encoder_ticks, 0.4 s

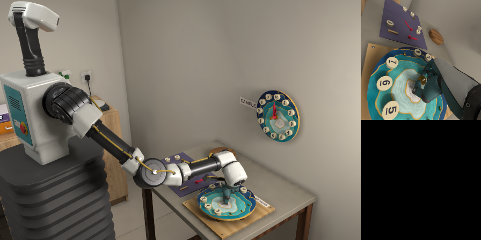R joints 22 39 61 70 -72 -68, 467 -463 840, 1 1 -100, 72 69 1, 7, tips 24 32 105, 18 63 107, 6 45 62, -10 43 56, -22 41 51. Torso joints 440. Base. Camera -479 -1153 1729, 65 64 -41, 69 -72 -4
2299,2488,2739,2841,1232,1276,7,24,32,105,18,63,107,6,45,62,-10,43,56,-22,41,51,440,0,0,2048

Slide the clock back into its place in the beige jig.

2381,2474,2627,2830,1148,1120,0,17,43,99,21,47,99,6,45,62,-11,43,56,-21,41,52,439,0,0,2048
